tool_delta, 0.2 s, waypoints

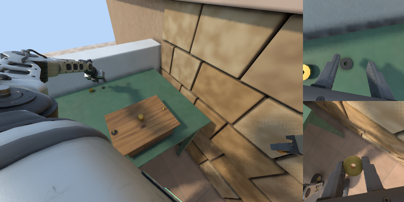R 445 365 109, 7 95 30, 97 0 -24, 29. L -386 475 635, -4 87 49, 100 -1 9, 46. Base. Head 34 48. Camera 547, 0 74 67, 100 0 0

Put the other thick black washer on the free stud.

R500500500500500500471 L499497511500500501500
